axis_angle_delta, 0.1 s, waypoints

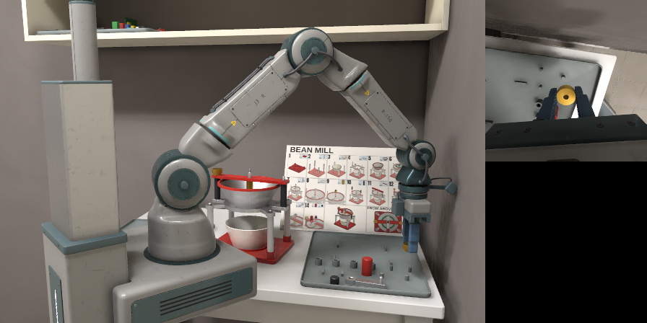R 558 -226 99, 1 0 -100, -59 -81 -1, 28. Base. Camera -402 -861 495, 58 80 -17, 81 -59 0

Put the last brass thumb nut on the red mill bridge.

position: -1.0 3.8 3.1; rotation: -0.02 0.03 1.00 20.0; gripper: 1.8
base: 0.1 0.0 0.0
